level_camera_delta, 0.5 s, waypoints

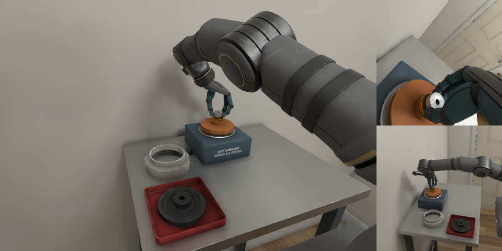R 100 240 645, 0 100 0, 99 0 15, 22, tips 13 22 105, 18 56 106, 3 57 105. Base. Camera 374, 1 41 91, 100 -2 0

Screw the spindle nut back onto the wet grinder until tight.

R499499499500412499506t500496500i500504500m500503500 B500500500
